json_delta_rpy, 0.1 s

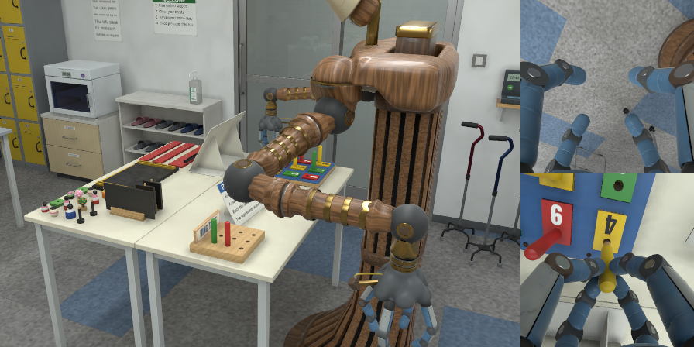R 638 -596 920, 0 0 -100, 57 82 0, 15, tips 0 -17 178, 17 0 178, 0 18 178, -18 0 178. L -225 737 996, 0 0 -100, 97 -23 0, 80, tips 0 49 179, 49 0 179, 0 -50 179, -50 0 179. Base. Camera -312 1719 1755, 37 -85 -37, -92 -40 1

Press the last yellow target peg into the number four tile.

{"right": {"position": {"x": -0.5, "y": -0.4, "z": -4.4}, "grip": 0.00}}
